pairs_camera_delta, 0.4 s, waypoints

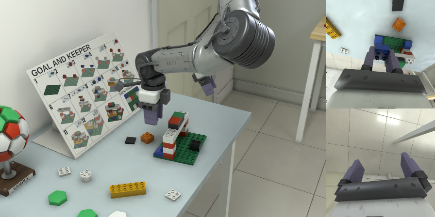R 212 -86 1756, 44 88 18, -20 29 -93, 94. L -28 25 1172, 0 87 50, 35 -47 81, 31. Base. Camera 1492, -1 -87 -50

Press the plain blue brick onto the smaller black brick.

R: position x=+0 y=+0 z=+0 | L: position x=+116 y=-36 z=-8 rotation rx=+0.0 ry=-0.5 rz=-0.3 grip=-30 | base forward=+0 left=+0 turn_left=+0.0
